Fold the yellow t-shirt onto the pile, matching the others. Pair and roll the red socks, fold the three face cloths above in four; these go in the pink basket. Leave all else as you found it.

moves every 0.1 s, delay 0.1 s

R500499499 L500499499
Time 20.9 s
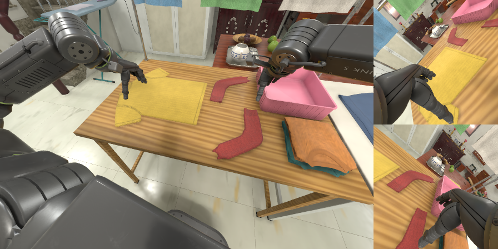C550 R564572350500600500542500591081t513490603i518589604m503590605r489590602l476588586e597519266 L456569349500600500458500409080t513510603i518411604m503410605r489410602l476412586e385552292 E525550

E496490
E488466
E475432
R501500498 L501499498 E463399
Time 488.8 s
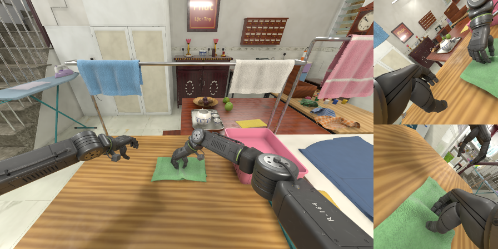C532 R491631365498600500400498500020t513519605i517552606m503553606r490552602l477552592e556574308 L440603360509597524467526409045t512489604i518433605m504432605r489432602l476430592e381562270 E500532

Rt500506500i500492499m500495500r500494500l500495500
Rt500508499i500492498m500494499r500494500l500495500
R501501499t500504499i500492498m500494499r500494499l501495500
Ri500497499m500494499r500494499l501495500
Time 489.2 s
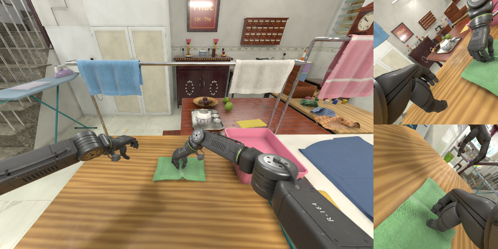C532 R491631365498600500400498500011t513522605i517546606m503547606r490544603l476546592e556574308 L440603360509597524467526409045t512489604i518433605m504432605r489432602l476430592e381562270 E500532

Rm500494499l500495500
R502502499m500494499l500497500
Rt500510498i500495499m501498499
Rt501523493i499489496m501495497
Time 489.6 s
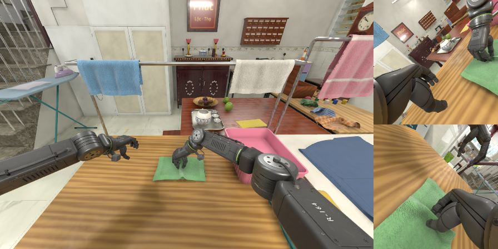C532 R491631365498600500400498500010t513521605i518544606m502543606r489539602l476540592e556574308 L440603360509597524467526409045t512489604i518433605m504432605r489432602l476430592e381562270 E500532

Rt503533486i498483492m502491494
R501501498t503536484i498481491m501490495
R501501498t503535484
hold
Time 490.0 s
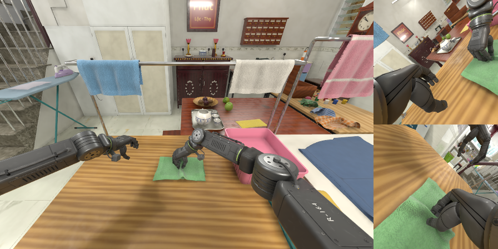C532 R491631365498600500400498500005t514524605i518542605m505542605r489539602l477540592e556574308 L440603360509597524467526409045t512489604i518433605m504432605r489432602l476430592e381562270 E500532

R501502498t503535483i498481490m501490495
Rt503536483
Ri498480490
R501501499
Rm501490495
hold
Rm501489495
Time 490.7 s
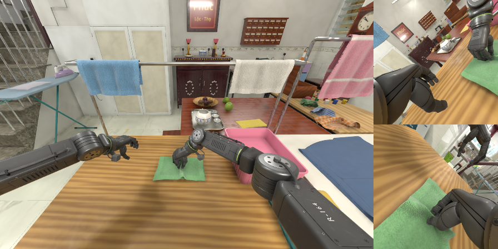C532 R491631365498600500400498500004t514525605i518542605m504541605r489539602l477540592e556574308 L440603360509597524467526409045t512489604i518433605m504432605r489432602l476430592e381562270 E500532

R500502498
hold
Rt503537483
R501501498
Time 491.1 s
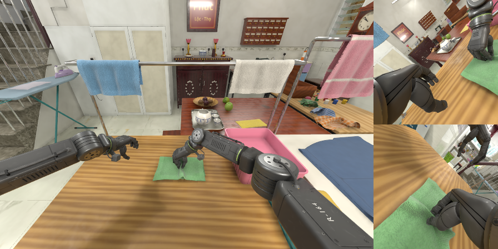C532 R491631365498600500400498500003t514525605i518542605m503540605r490539602l477540592e556574308 L440603360509597524467526409045t512489604i518433605m504432605r489432602l476430592e381562270 E500532

Rt503537482
R501502499i497480489
Rt503537482
hold
R501501498
hold
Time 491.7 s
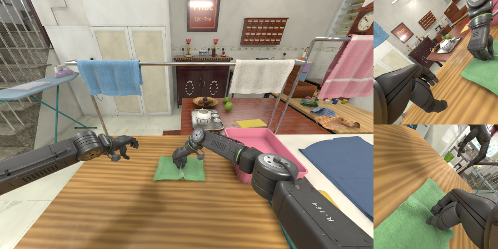C532 R491631365498600500400498500003t514525605i518542605m503540605r490539602l477540592e556574308 L440603360509597524467526409045t512489604i518433605m504432605r489432602l476430592e381562270 E500532

hold
hold
R501497499
R500495499
R500490499m502489494
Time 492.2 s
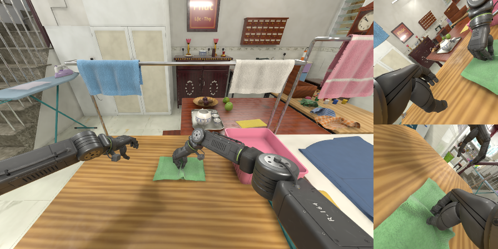C532 R491631365498600500400498500003t514525605i519542605m503540606r490539602l477540592e556574308 L440603360509597524467526409045t512489604i518433605m504432605r489432602l476430592e381562270 E500532

R500486498500500500500
R501482498500500499500
R501481498
R501480498
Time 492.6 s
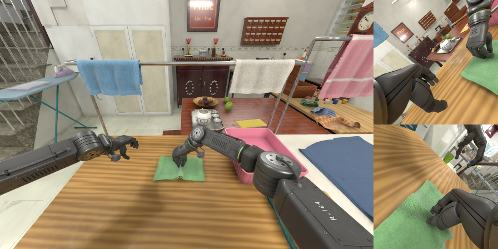C532 R491628365498600500400498500003t514525605i519542605m503540606r490539602l477540592e557572308 L440603360509597524467526409045t512489604i518433605m504432605r489432602l476430592e381562270 E500532

R500480499
R501483499
R501486499500500499500
R501490499
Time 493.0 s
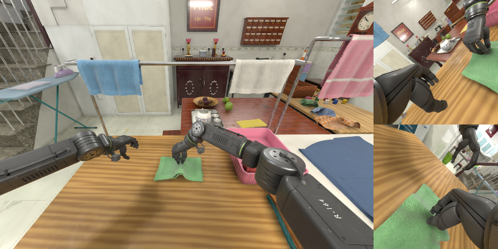C532 R491622365499600500400499500003t514525605i519542605m503540606r490539602l477540592e558569308 L440603360509597524467526409045t512489604i518433605m504432605r489432602l476430592e381562270 E500532

hold
hold
hold
hold
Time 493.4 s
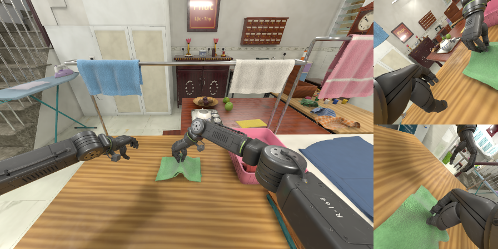C532 R491620365500600500400500500003t514525605i519541605m503540606r490539602l477540592e558568308 L440603360509597524467526409045t512489604i518433605m504432605r489432602l476430592e381562270 E500532

R501494498500501500500
R501487498
R501477498500502501500
R501470498
R501466498500502501500e504480502
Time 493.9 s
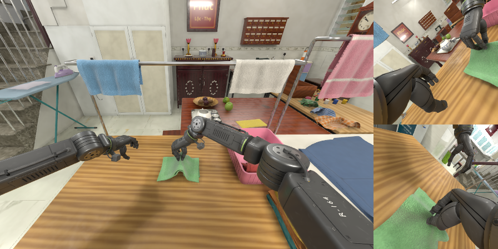C532 R491616365500600500400500501003t514525605i519541605m503540606r490539602l477540592e559567309 L440603360509597524467526409045t512489604i518433605m504432605r489432602l476430592e381562270 E500532

R501465498e503479501
R501464499500502500500
R502465499500503500500
R504466499500507500500
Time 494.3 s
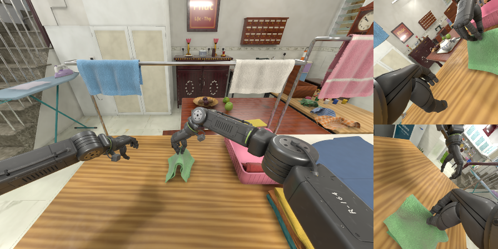C532 R491605365500600500400500503003t514525605i519541605m503540606r490539602l477540592e561561309 L440603360509597524467526409045t512489604i518433605m504432605r489432602l476430592e381562270 E500532

R507467499500513500500
R513467500500517500500
R518467501499519500500
R523468502499520500500
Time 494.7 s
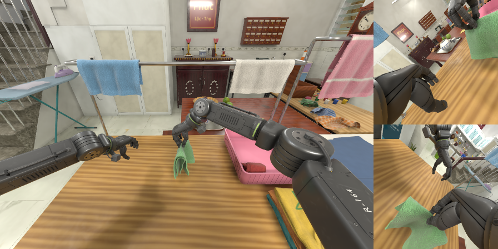C532 R493595365500600500401500516003t514525605i519541605m503540606r490539602l477540592e565555308 L440603360509597524467526409045t512489604i518433605m504432605r489432602l476430592e381562270 E500532

R525470502500520500500
R527474502500520500500
R528478502500520500500e525481490
R529482503500520501500e523481490
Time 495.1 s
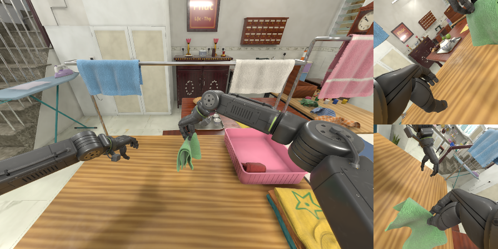C532 R500586366500600500407500536003t513525605i519541605m503540606r490539602l477540592e573549306 L440603360509597524467526409045t512489604i518433605m504432605r489432602l476430592e381562270 E500532

R529485503500520500500e522483489
R530486503500520500500
R531487503500521500500
R534489504500521500500
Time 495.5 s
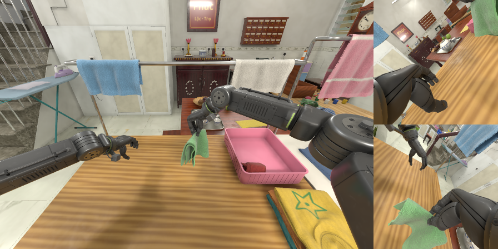C532 R509582367500600500417500555003t512525605i519541605m503540606r490539602l477540592e580543303 L440603360509597524467526409045t512489604i518433605m504432605r489432602l476430592e381562270 E500532

R535490504500521500500
R537492504500520500500i496481490
R537493503500520500500
R534496503500517500500e516492489
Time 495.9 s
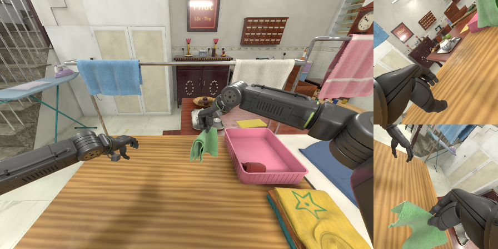C532 R520579369499600500431500572003t511525605i519541605m503540606r490539602l477540592e587540299 L440603360509597524467526409045t512489604i518433605m504432605r489432602l476430592e381562270 E500532

R527497502500514500500t506538482
R518498501500509500500
hold
hold
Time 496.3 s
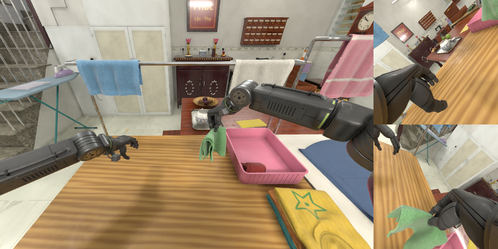C532 R527578370499600500442500582003t511525605i519540605m502540606r489539602l477540592e592538296 L440603360509597524467526409045t512489604i518433605m504432605r489432602l476430592e380562270 E500532

hold
hold
hold
hold
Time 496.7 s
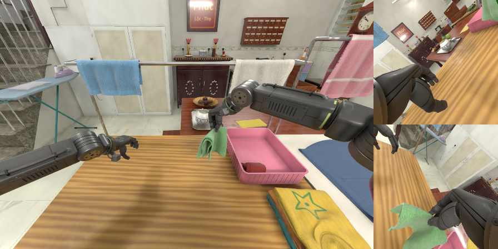C532 R528578370499600500443500582003t511525605i519540605m502541606r489539602l477540592e592537296 L440603360509597524467526409045t512489604i518433605m504432605r489432602l476430592e381562270 E500532

hold
hold
hold
Ri496481490
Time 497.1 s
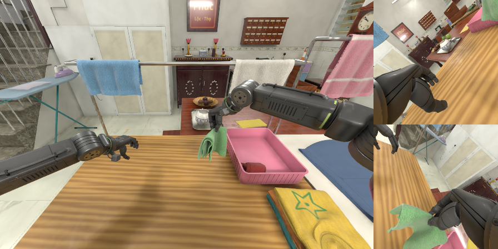C532 R528578370499600500443500582003t511525605i519540605m502541606r489539602l477540592e592537296 L440603360509597524467526409045t512489604i518433605m504432605r489432602l476430592e381562270 E500532

hold
hold
hold
hold
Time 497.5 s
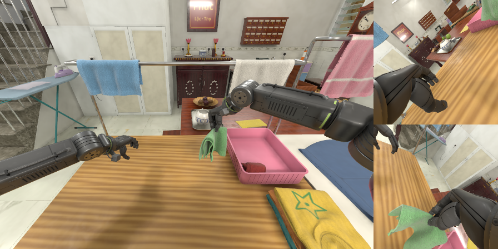C532 R528578370499600500443500582003t511525605i518540605m502541606r489539602l477540592e592537296 L440603360509597524467526409045t512489604i518433605m504432605r489432602l476430592e381562270 E500532

hold
hold
hold
hold
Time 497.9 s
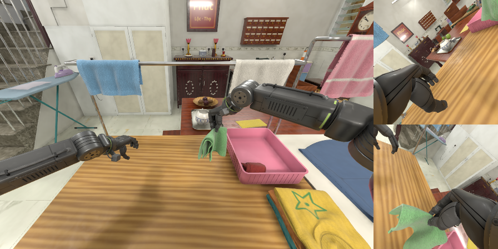C532 R528578370499600500443500582003t511525605i518540605m502541606r489539602l477540592e592537296 L440603360509597524467526409045t512489604i518433605m504432605r489432602l476430592e381562270 E500532

hold
hold
hold
hold
hold
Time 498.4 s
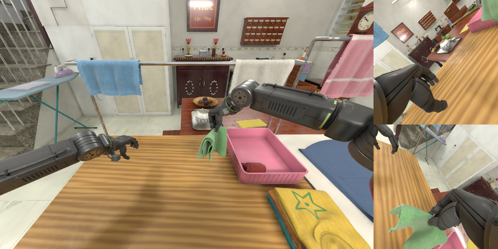C532 R528578370499600500443500582003t511525605i518540605m502541606r489539602l477540592e592537296 L440603360509597524467526409045t512489604i518433605m504432605r489432602l476430592e381562270 E500532

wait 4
R501499499
R507499499502502501500
R515498500504504501500
R527497501507508503500
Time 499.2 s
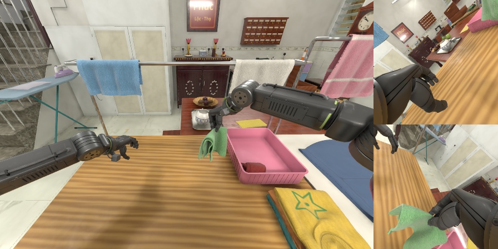C532 R529578370499600500443499582003t511525605i518540605m502541606r489539602l477540592e593537295 L440603360509597524467526409045t512489604i518433605m504432605r489432602l476430592e381562270 E500532

R536496501509510504500
R542496502511512505500
R544497502511512505500
R545498503512512505500e528506476
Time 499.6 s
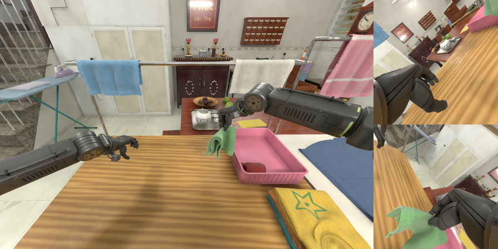C532 R539577371496599510453489587003t510525605i518540605m502541606r489539602l477540592e600539290 L440603360509597524467526409045t512489604i518433605m504432605r489432602l476430592e380562270 E500532

R545498504512513505500
R545499504512513505500
R544499504512513505500
R545500505512512505500
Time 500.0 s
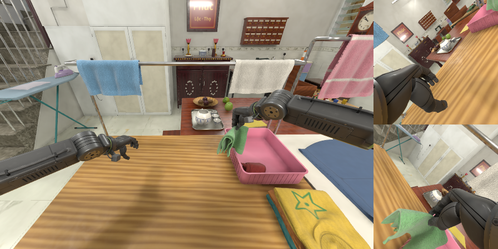C532 R553577373493597523466476591002t510525605i518540605m502541606r489540602l477540592e609541283 L440603360509597524467526409045t512489604i518433605m504432605r489432602l476430592e380562270 E500532

R545500505513511504500
R546500505515511504500
R548501505516510503500
R549502506517510503500
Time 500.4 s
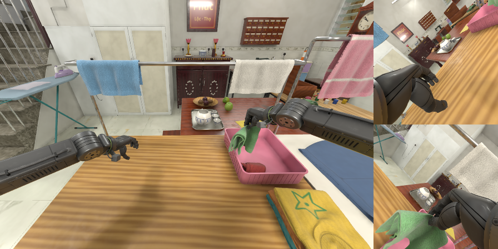C532 R566577376492592538478461590002t510526605i518540605m502541607r489540602l477540592e615545276 L440603360509597524467526409045t512489604i518433605m504432605r489432602l476430592e380562270 E500532

R549503507517509503500
R546505508517509502500
R543505509517509502500
R536507510517509502500
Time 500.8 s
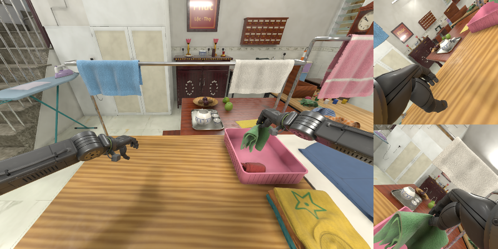C532 R581578379494584554488445583002t510526605i518540605m502541607r489540603l477540592e620551269 L440603360509597524467526409045t512489604i518433605m504432605r489432602l476430592e380562270 E500532

R530509512517509502500
R524513516515507502500
R520519520514505501500
R515526524513504500500e489534515
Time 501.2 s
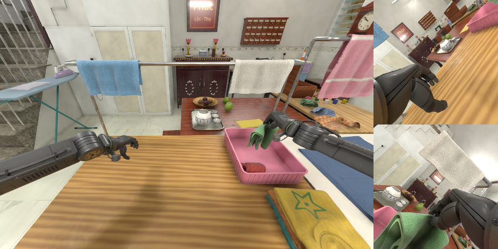C532 R591581384497573568496432573002t509526605i518540605m502542607r489541603l477540592e621559267 L440603360509597524467526409045t512489604i518433605m504432605r489432602l476430592e380562270 E500532

R511532526512504500500e484541519
R508532524511504500500e482541519
R505528519509503500500
R503519512
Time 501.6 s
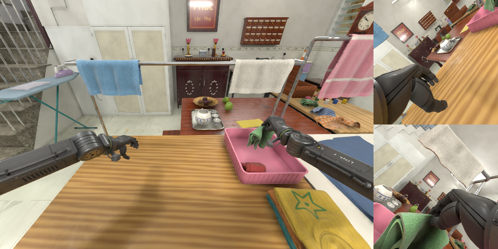C532 R595589392499565576499424565002t509527605i519540605m502542607r489541603l477540592e618570272 L440603360509597524467526409045t512489604i518433605m504432605r489432602l476430592e380562270 E500532

hold
hold
hold
hold
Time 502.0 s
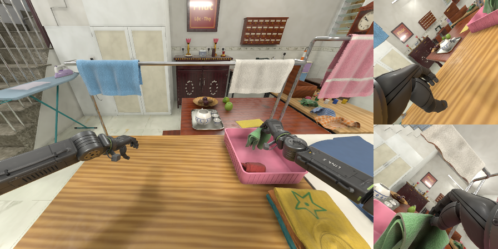C532 R595593395500562579500421562002t509527605i519540605m502542607r489541603l477540592e615576274 L440603360509597524467526409045t512489604i518433605m504432605r489432602l476430592e380562270 E500532

hold
hold
R499499499
R498499499
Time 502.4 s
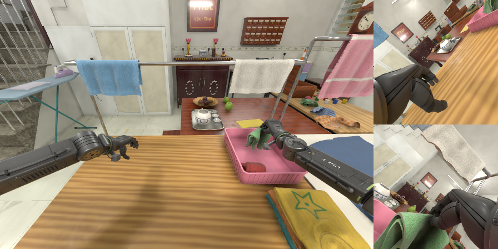C532 R595593395500562579500421562002t509527605i519540605m502542607r489541603l477540592e615576274 L440603360509597524467526409045t512489604i518433605m504432605r489432602l476430592e380562270 E500532

hold
hold
hold
hold
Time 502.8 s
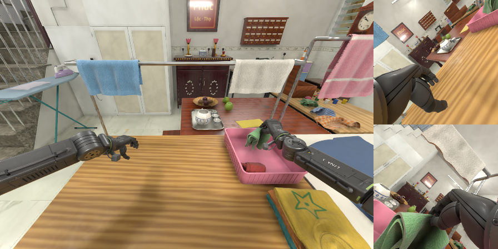C532 R595593395500562579500421562002t509527605i519540605m502542607r489541603l477540592e615576274 L440603360509597524467526409045t512489604i518433605m504432605r489432602l476430592e380562270 E500532

hold
hold
hold
hold
